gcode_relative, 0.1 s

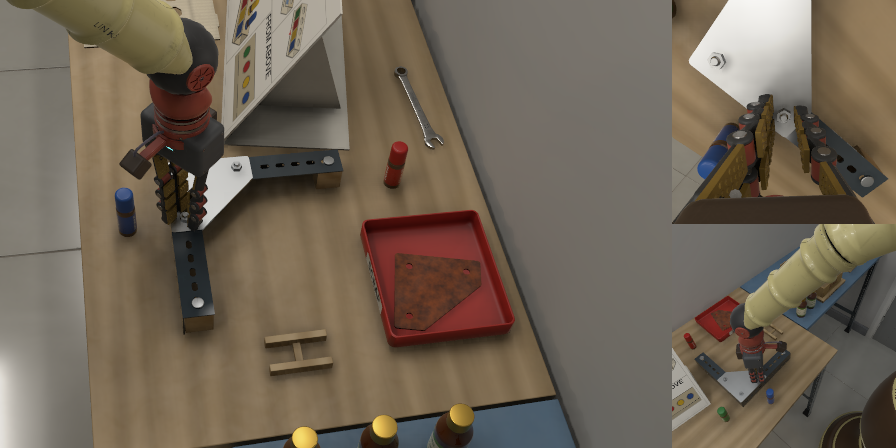R 390 443 65, 0 0 -100, 92 -38 0, 20. Camera 634 -288 1079, -4 60 -80, 97 20 11

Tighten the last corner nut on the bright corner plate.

G91 G1 X0.0 Y0.0 Z0.0 A0.1 B-0.3 C11.3 S20.0
